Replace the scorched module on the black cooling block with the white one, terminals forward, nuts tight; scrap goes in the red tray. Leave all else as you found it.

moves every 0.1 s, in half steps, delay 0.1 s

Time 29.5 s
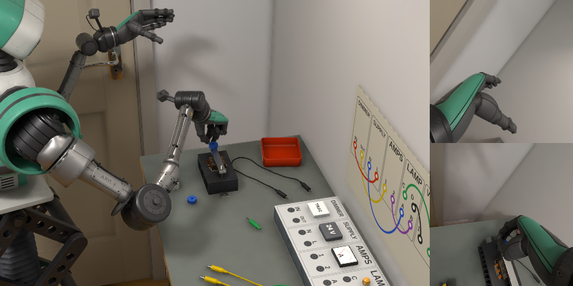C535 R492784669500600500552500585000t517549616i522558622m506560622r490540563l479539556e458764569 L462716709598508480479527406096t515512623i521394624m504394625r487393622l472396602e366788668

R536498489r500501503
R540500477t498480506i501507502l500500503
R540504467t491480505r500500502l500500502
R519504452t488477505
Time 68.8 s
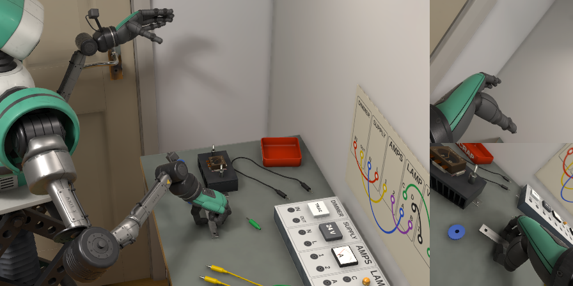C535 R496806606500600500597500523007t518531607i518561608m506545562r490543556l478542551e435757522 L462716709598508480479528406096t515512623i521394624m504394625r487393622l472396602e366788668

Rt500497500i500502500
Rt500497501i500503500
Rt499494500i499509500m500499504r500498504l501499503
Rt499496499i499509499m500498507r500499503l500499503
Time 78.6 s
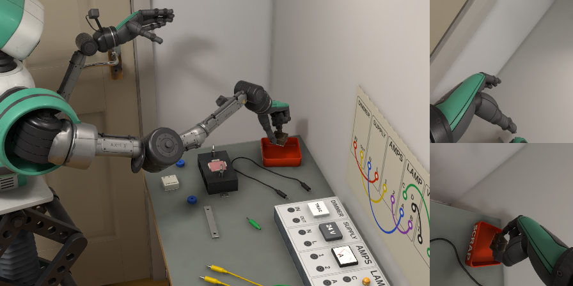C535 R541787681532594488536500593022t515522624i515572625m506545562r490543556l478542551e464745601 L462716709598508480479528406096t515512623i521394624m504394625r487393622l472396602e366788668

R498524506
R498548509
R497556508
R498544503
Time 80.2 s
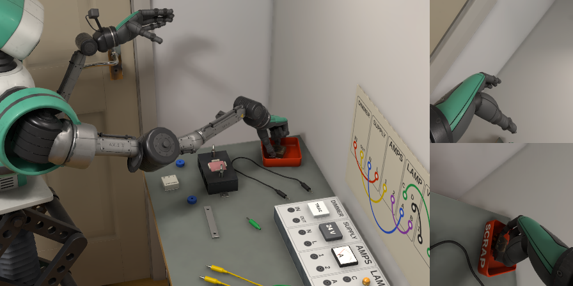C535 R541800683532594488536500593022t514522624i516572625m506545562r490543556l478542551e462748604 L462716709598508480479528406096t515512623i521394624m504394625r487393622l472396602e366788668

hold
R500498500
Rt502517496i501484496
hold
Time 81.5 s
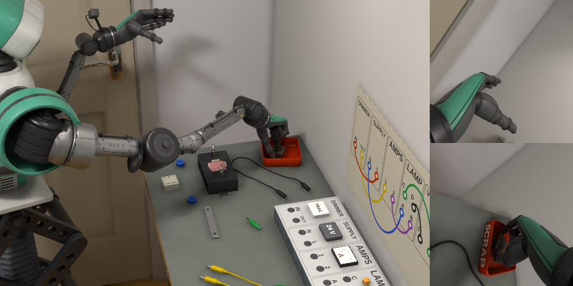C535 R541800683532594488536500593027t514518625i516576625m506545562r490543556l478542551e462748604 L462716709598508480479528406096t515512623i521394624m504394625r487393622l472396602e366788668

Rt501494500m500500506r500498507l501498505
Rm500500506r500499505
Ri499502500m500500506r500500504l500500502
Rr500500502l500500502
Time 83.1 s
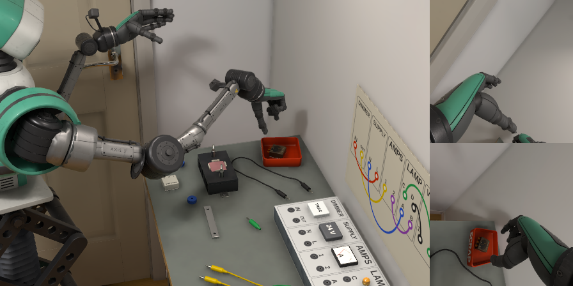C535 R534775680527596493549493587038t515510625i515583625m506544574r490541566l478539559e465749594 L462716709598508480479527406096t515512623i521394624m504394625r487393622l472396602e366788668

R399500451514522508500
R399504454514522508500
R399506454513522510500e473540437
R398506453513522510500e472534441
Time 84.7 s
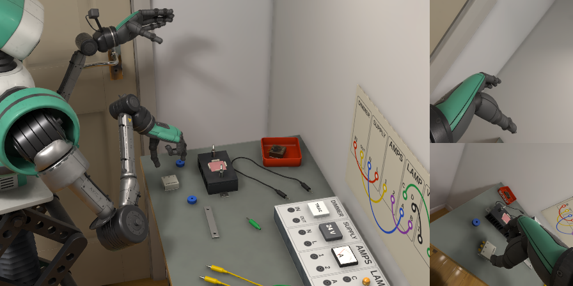C535 R466787647507599489594497534038t515510625i515583625m506544574r490541566l478539559e444778568 L462716709598508480479528406096t515512623i521394624m504394625r487393622l472396602e366788668

hold
hold
R498524499
R498548499e491504476
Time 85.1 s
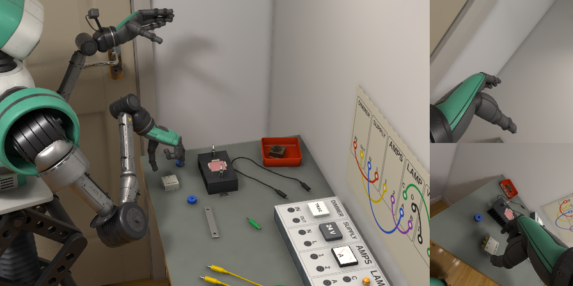C535 R465789647505599484595500531038t515510625i515583625m506544574r490541566l478539559e444778570 L462716709598508480479528406096t515512623i521394624m504394625r487393622l472396602e366788668

R498554499
R501544498
R498526499
hold
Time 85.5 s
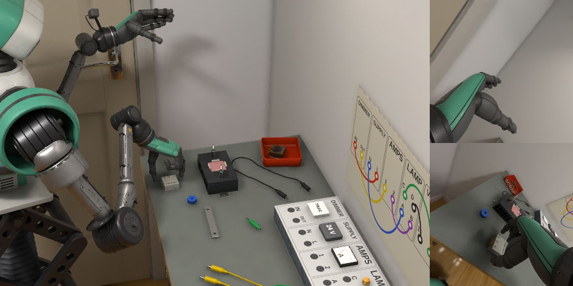C535 R465799647505599485595500531038t515510625i515583625m506544574r490541566l478539559e441779566 L462716709598508480479528406096t515512623i521394624m504394625r487393622l472396602e366788668

R500500500
hold
Rt500502500i500497500
Rt500508500i500492500
Rt500511500i500488500
Rt499511500i500489500
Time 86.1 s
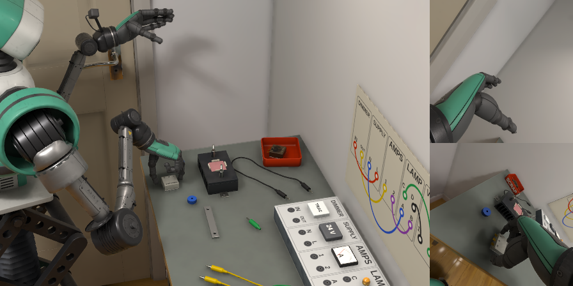C535 R465800647505599485595500531034t515513625i515579626m506544574r490541566l478539559e441779565 L462716709598508480479528406096t515512623i521394624m504394625r487393622l472396602e366788668

Rt499505500i500499500
Rt500503499i501495499
Rt502509498i502488497m500500497r500500497l501501498
Rt502515496i502481495
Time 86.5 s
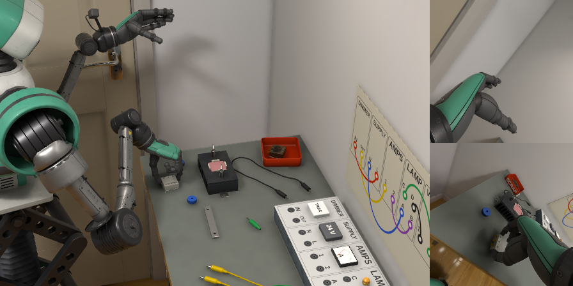C535 R465800647505599485595500531024t515520625i515574626m506544574r490541566l478539559e441779565 L462716709598508480479528406096t515512623i521394624m504394625r487393622l472396602e366788668

Ri502484496m500500497r500500497l501501497
Rt501517496i502483496m500500497r500500497
Rm500500497l500500498
Rm500500497r500500497l500500498
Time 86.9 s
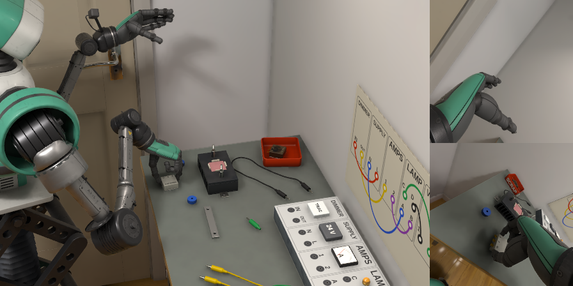C535 R465800647505599485595500531022t516520624i516571625m506544570r490541562l479540556e441779565 L462716709598508480479528406096t515512623i521394624m504394625r487393622l472396602e366788668

hold
R500496500m500500497r500501497l500501498
R500478500500492500500
R502462501500482500500m500500497r500501498l500501498
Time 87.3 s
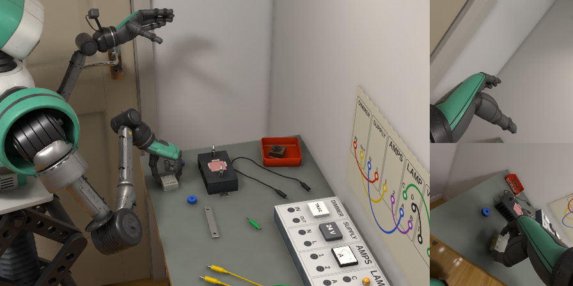C535 R465800647505599485595500531022t516520624i515571625m506544566r490541558l478541553e441779565 L462716709598508480479528406096t515512623i521394624m504394625r487393622l472396602e366788668

R506458502500472500500
R510462503500466500500
R516466502500464500500m500501499r499501499l500500499
R520470503502462501500
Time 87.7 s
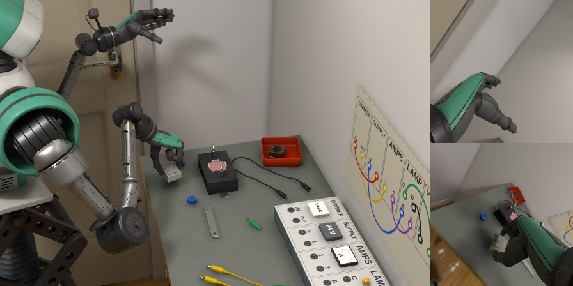C535 R467791647509599486586500551022t516520624i515571625m506544563r490542557l478542552e444776563 L462716709598508480479528406096t515512623i521394624m504394625r487393622l472396602e366788668

R522472504500462503500
R522472504499462502500
R524472505500462500500
R525472504502462501500
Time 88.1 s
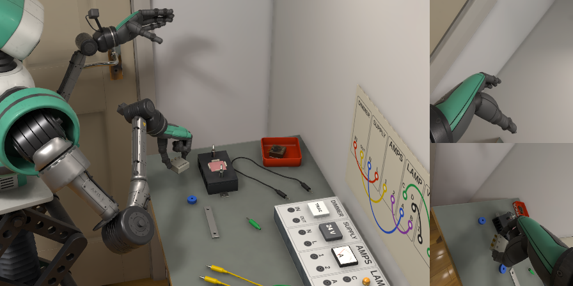C535 R472785648512599488568501573023t516520624i515571625m506545563r490543556l478541551e449772558 L462716709598508480479528406096t515512623i521394624m504394625r487393622l472396602e366788668

R525474504502464501500e521472479
R525474504500464500500
R529478505500462500500
R531482506502462501500
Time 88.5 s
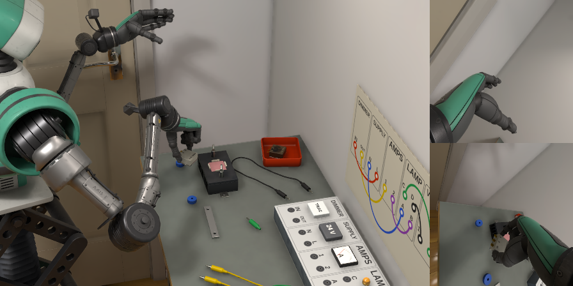C535 R477780650515599492545501589023t516520624i515571625m506545563r490543556l478541551e453766554 L462716709598508480479528406096t515512623i521394624m504394625r487393622l472396602e366788668

R532486504502462501500
R534488505500462500500
R535492507500464500500
R535494507500464500500
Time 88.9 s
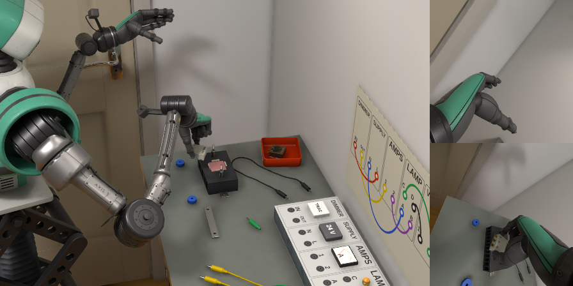C535 R484777651516599497518501598023t516520624i515571625m506545563r490543556l478541551e456762553 L462716709598508480479528406096t515512623i521394624m504394625r487393622l472396602e366788668

R535496507500462500500
R534496505500462500500
R534498505500462500500
R532504507500464500500
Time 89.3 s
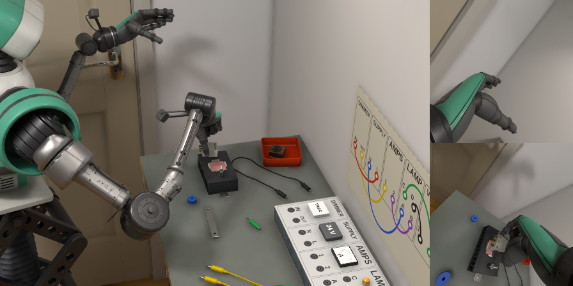C535 R492777653516599501490501599023t516520624i515571625m506545563r490543556l478541551e459759556 L462716709598508480479528406096t515512623i521394624m504394625r487393622l472396602e366788668

R524522505500478500500
R513538502
R506528499
R503510500
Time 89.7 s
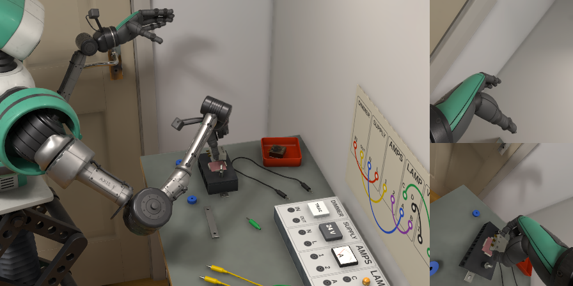C535 R496782654516599503477501597023t516520624i515571625m506545563r490543556l478541551e460759559 L462716709598508480479527406096t515512623i521394624m504394625r487393622l472396602e366788668

hold
hold
hold
R497502500502502494500
R496506502504502488500
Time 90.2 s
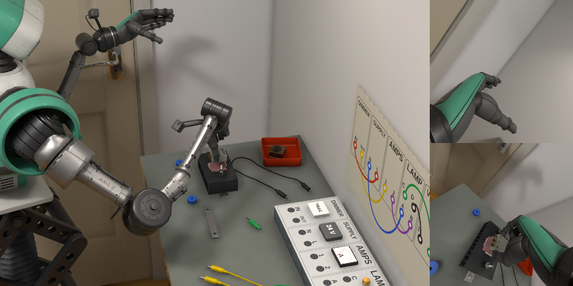C535 R497783654516599503477501597023t516520624i515571625m506545563r490543556l478541551e460759559 L462716709598508480479528406096t515512623i521394624m504394625r487393622l472396602e366788668

R496508502
R497510500501500496500
R499510502
R500510500
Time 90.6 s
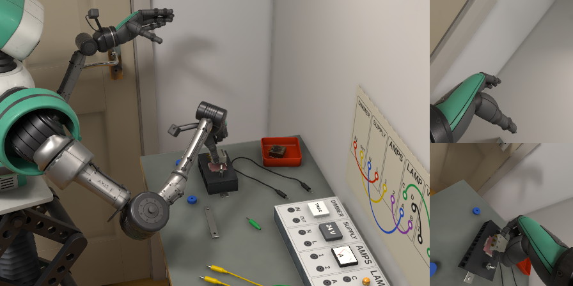C535 R496785654522597505478500598023t516520624i515571625m506545563r490543556l478541551e459760557 L462716709598508480479528406096t515512623i521394624m504394625r487393622l472396602e366788668

R500510500
R500510500
R497510500
R497508500
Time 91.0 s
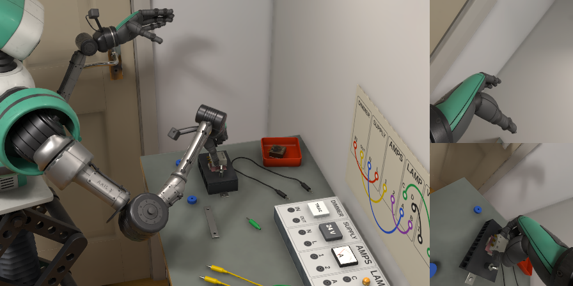C535 R497787654522597505478500598023t516520624i515571625m506545563r490543556l478541551e458761557 L462716709598508480479528406096t515512623i521394624m504394625r487393622l472396602e366788668

R500508500
R500510500
R498510499
R498510499
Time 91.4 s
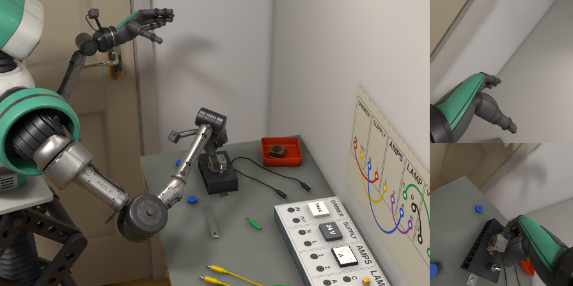C535 R496789654522597505478500598023t516520624i516571625m506545563r490543556l478541551e458762557 L462716709598508480479528406096t515512623i521394624m504394625r487393622l472396602e366788668

R500510500
R502514501
R500498500
R500498500
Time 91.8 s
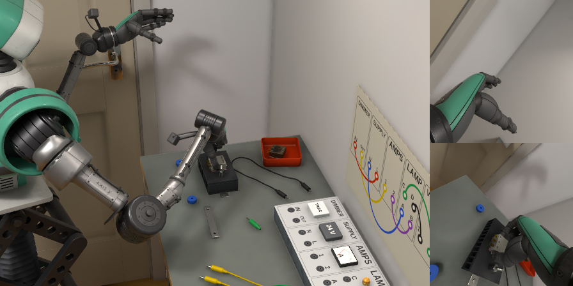C535 R496790654523597505478500598023t516520624i515570625m506545563r490543556l478541551e457762557 L461716709598508480479528406096t515512623i521394624m504394625r487393622l472396602e366788668

Rt502518496
hold
hold
hold
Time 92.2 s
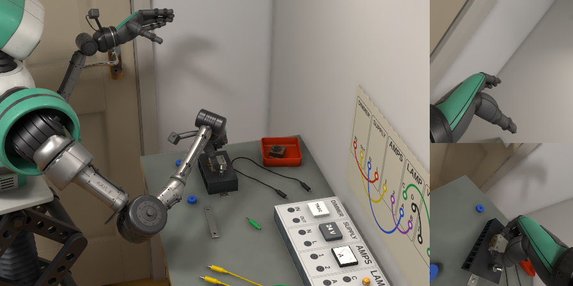C535 R496790654522597505478500598023t516520624i515571625m506545563r490543556l478541551e457762557 L462716709598508480479528406096t515512623i521394624m504394625r487393622l472396602e366788668

Rt501511498i501489498
Rt500503500i500497500
Rt500499500i500501500
Rt500499500i500501500
Rt500498500i500502500
Rt500498500i500502500
Rt500495500i500506500m500499503r500499502l500499501
Rt499497500m500500506r500499504l501497503
Ri500504500m500500506l501498505
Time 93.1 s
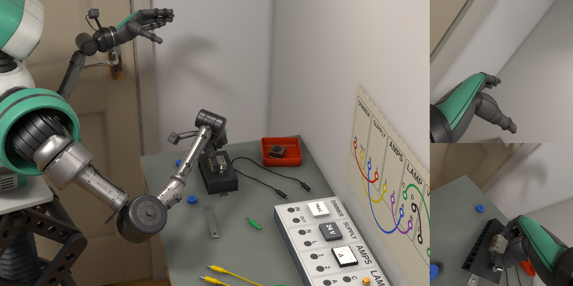C535 R496790654522597505478500598029t516515624i515575625m506544564r490542557l478541551e457762557 L462716709598508480479528406096t515512623i521394624m504394625r487393622l472396602e366788668

Ri500502500m500500506r500499506l501499503
R500498500m500499505l501500502
R500492500m500499504r500499505l500500502
R500486500r500500502l500500502
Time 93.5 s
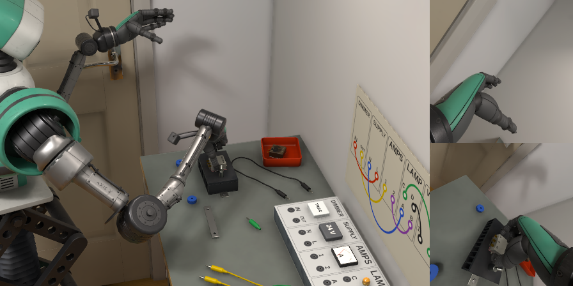C535 R496790654522597505478500598033t515514624i515579625m506544572r490541563l479539556e457762557 L462716709598508480479528406096t515512623i521394624m504394625r487393622l472396602e366788668

R500478500m500500501r500500502
R500472500l501500502
R500464500
R500462500
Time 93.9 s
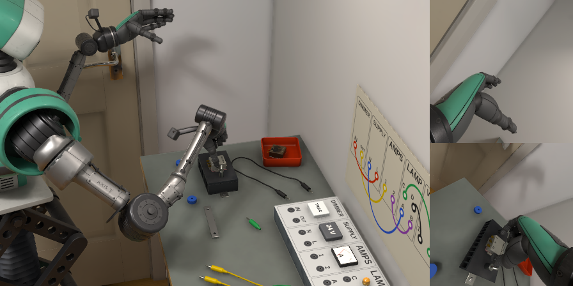C535 R496786654522597505478500597033t515514624i515579625m506543574r490540566l478539558e458761557 L462716709598508480479528406096t515512623i521394624m504394625r487393622l472396602e366788668

R502464501
R502470501
R500484500
hold
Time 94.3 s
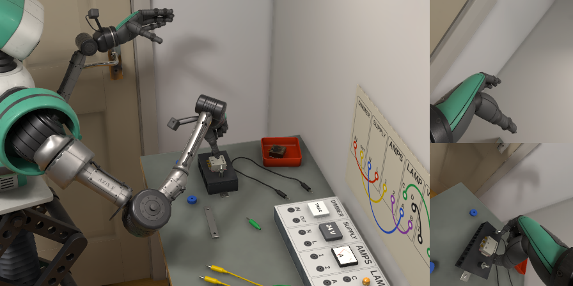C535 R496778654522597505478500598033t515514624i515579625m506543574r490540566l479539559e460759558 L462716709598508480479528406096t515512623i521394624m504394625r487393622l472396602e366788668

R498500499
hold
Ri500501500
Rt500496501i500506501
Rt500488501i500514501
Rt500480500i500521499
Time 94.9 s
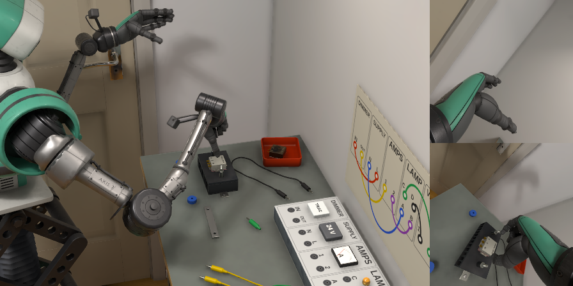C535 R496778654522597505478500598035t515513624i515582626m506543574r490540566l479539559e460758558 L462716709598508480479528406096t515512623i521394624m504394625r487393622l472396602e366788668

Rt500480498i500519497
Rt500487498
hold
hold
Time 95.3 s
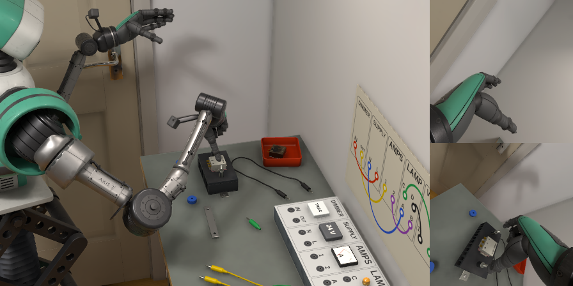C535 R496778654522597505478500598069t515490624i515605624m506543574r490540566l479539559e460758558 L462716709598508480479528406096t515512623i521394624m504394625r487393622l472396602e366788668

Rt500499500
hold
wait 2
R499500484502516504500t500506502i500489502
R501500468504530505500t500512501i500484501
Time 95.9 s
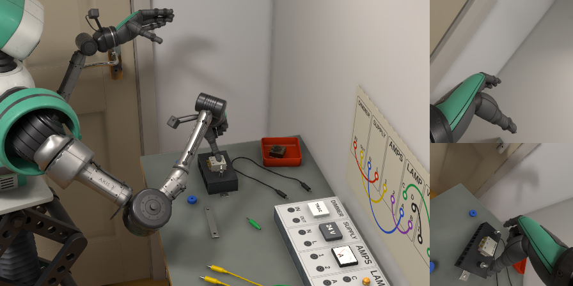C535 R496778654522597505479500598072t515488623i515605624m506543574r490540566l479539559e460758558 L462716709598508480479528406096t515512623i521394624m504394625r487393622l472396602e366788668

R500500460504536505500t500513501i500484496
R500500460502538504500t500510499i500487488
R501500463502538504500t500508495i501488484
R501502463502536504500t500509489i501490488
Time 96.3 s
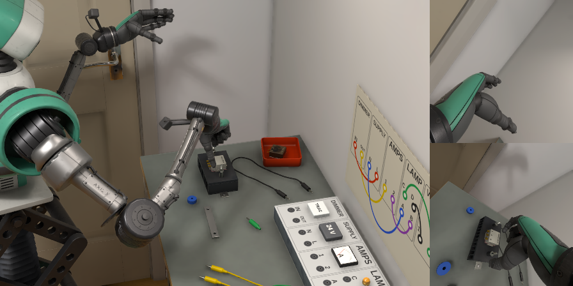C535 R496778646519598501506497600045t515503624i515582616m506543574r490540566l479539559e457759550 L462716709598508480479528406096t515512623i521394624m504394625r487393622l472396602e366788668

R499502462504536505500t501511484i501490495
R499500462504536505500t501510487i501495499
R500500460502536504500t501511493i500495500
R502500461502536504500t500502500i501497499
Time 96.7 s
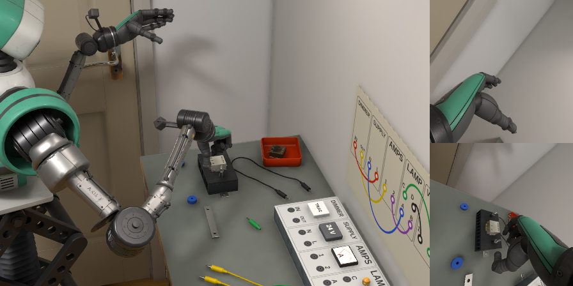C535 R496778637515599500533495594025t516517608i517572608m506543574r490540566l479539559e453758541 L462716709598508480479528406096t515512623i521394624m504394625r487393622l472396602e366788668

R501500463502536504500t500508498i502488496m500500498r500500498l500501499
R499502462502536504500t501502499i500499500m500500501r500500499l500500501
R499502462504536505500t501502499i499503501m500500501l500500501
R500500460504538505500t501501500r500500501
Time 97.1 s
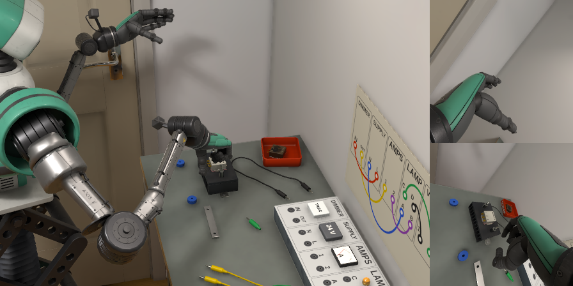C535 R496779629511599498557495582016t517523606i518566607m506543574r490540565l479539559e449756534 L462716709598508480479528406096t515512623i521394624m504394625r487393622l472396602e366788668

R502500461501538506500t500501500
R501500463501536506500
R499502462502536504500
R500502460502536504500
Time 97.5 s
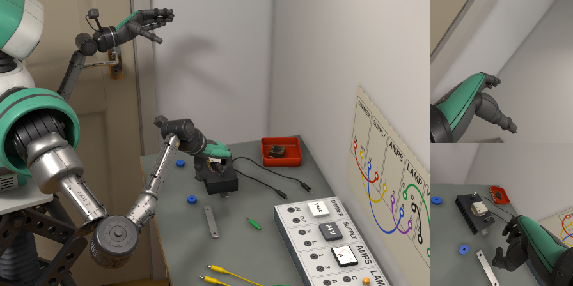C535 R496779621506600498578496563017t517524606i517569607m506543574r490540566l478539560e446754529 L462716709598508480479528406096t515512623i521394624m504394625r487393622l472396602e366788668

R500502460502536504500
R499502462504536505500e483506492
R501506463502536507500e485508494
R499514464501534506500
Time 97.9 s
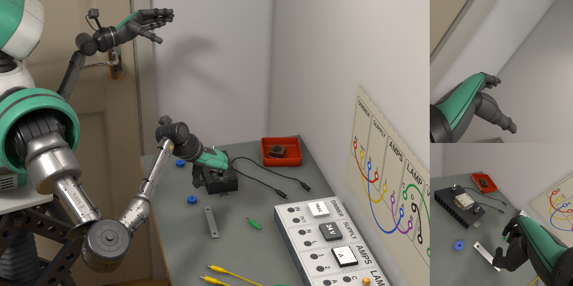C535 R496780612502600500592498540017t517524606i517569607m506543574r490540566l478539560e442754526 L462716709598508480479528406096t515512623i521394624m504394625r487393622l472396602e366788668

R499536469500526503500
R499558474499516502500
R499564484
R499554494500502500500
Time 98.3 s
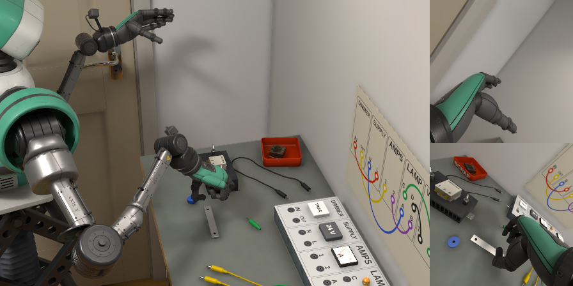C535 R496789606500600500597500524017t517524606i517569607m506543574r490540566l478539560e438756524 L462716709598508480479528406096t515512623i521394624m504394625r487393622l472396602e366788668

R497532500
hold
hold
hold
hold
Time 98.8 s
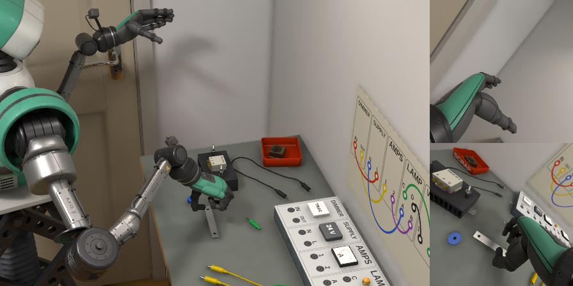C535 R496795606500600500597500523017t517524606i517569607m506543574r490540566l478539560e435758523 L462716709598508480479528406096t515512623i521394624m504394625r487393622l472396602e366788668

R498524499500504500500
R498548499500508500500
R496554499
R497544500
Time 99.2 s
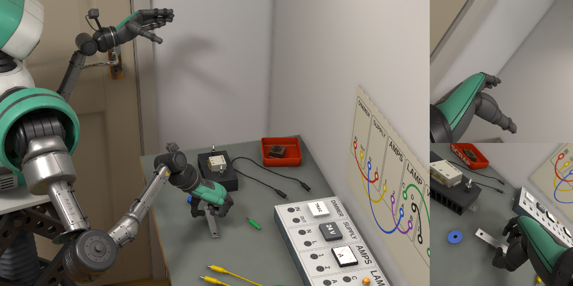C535 R496801606499600500598501520017t517524606i517569607m506543574r490540566l478539560e434760524 L462716709598508480479528406096t515512623i521394624m504394625r487393622l472396602e366788668

R498526499
hold
R500500500
hold
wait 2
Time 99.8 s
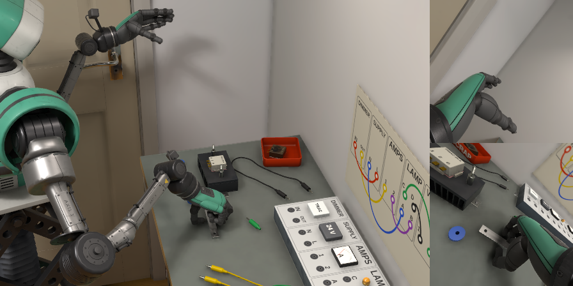C535 R495806606500600500598500520017t517524606i517569607m506543574r490540566l478539560e432761524 L462716709598508480479528406096t515512623i521394624m504394625r487393622l472396602e366788668

R500500500
R500504500
R500506500
R500506500
R500506500
R500500500
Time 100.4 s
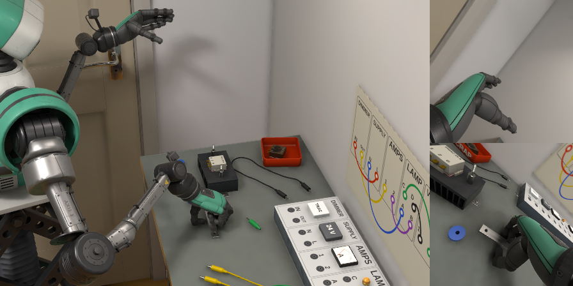C535 R496807606500600500598500520017t517524606i517569607m506543574r490540566l478539560e432762524 L462716709598508480479528406096t515512623i521394624m504394625r487393622l472396602e366788668

Ri500501501
hold
Ri500501501
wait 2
Rt500501500i500500501
R499500502t500505500i500496501
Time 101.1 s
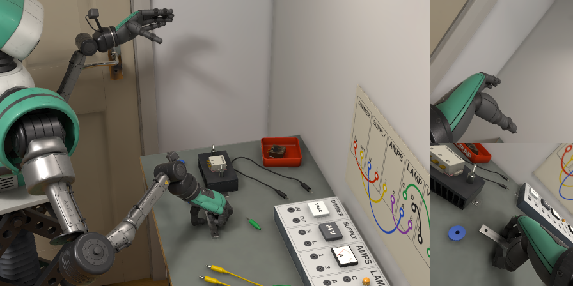C535 R495807606500600500598500520017t517524606i517569607m506543574r490540566l478539560e432762524 L462716709598508480479528406096t515512623i521394624m504394625r487393622l472396602e366788668

Ri500495500
R498500499i500495500
Ri501495500
Rt500502500i500495500
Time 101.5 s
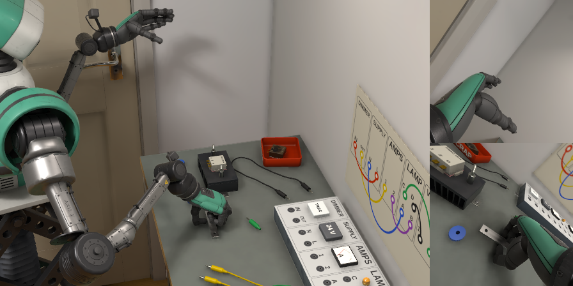C535 R495807606500600500598500520010t517529606i518564608m506543574r490540566l478539560e432762524 L462716709598508480479528406096t515512623i521394624m504394625r487393622l472396602e366788668

Ri501495500
Rt500503500i500497500
Rt500501499i500498499m500500499r500500499
Rt501505497i501495497m500500497r500500497l501500498
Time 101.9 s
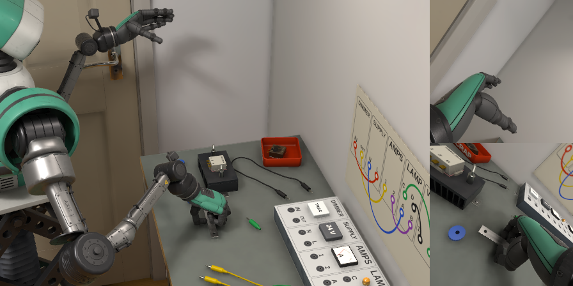C535 R495806605500600500598500520007t517530607i518561608m506543574r490540566l478539560e431762524 L462716709598508480479528406096t515512623i521394624m504394625r487393622l472396602e366788668

Rt502508496i502491495
Rm500500497r500500497l501500497
Rt501509496i502490495m500500497r500500497
Rt500509496m500500497r500500497l501500497
